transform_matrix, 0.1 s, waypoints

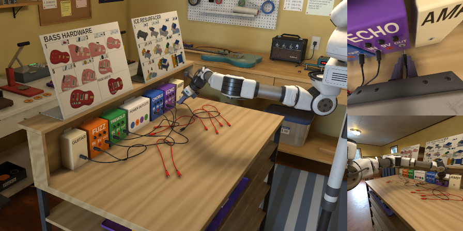R 952 -130 904, 61 -1 -79, 0 -100 1, 12. Base. Camera 113 1501 1600, 44 -81 -39, -87 -49 3
matrix: 0.792 -0.005 0.611 0.952 0.001 -1.000 -0.009 -0.130 0.611 0.008 -0.792 0.904; gripper: 0.012
base: 0.000 0.000 0.000

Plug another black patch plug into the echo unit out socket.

matrix: 0.784 0.000 0.621 0.953 0.003 -1.000 -0.004 -0.130 0.621 0.005 -0.784 0.904; gripper: 0.000
